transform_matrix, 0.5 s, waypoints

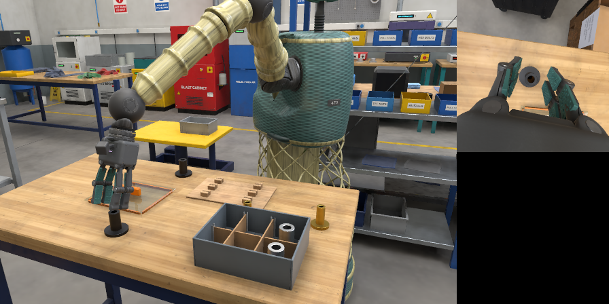R 649 -923 972, 24 -29 -93, -77 -63 -1, 51. Base. Camera 1485 -887 1362, -90 29 -33, 31 95 -2
matrix: 0.586 -0.773 0.241 0.649 -0.718 -0.634 -0.287 -0.923 0.375 -0.005 -0.927 0.972; gripper: 0.051
base: 0.000 0.000 0.000

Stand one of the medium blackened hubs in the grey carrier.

matrix: 0.586 -0.773 0.241 0.648 -0.718 -0.634 -0.287 -0.924 0.375 -0.005 -0.927 0.945
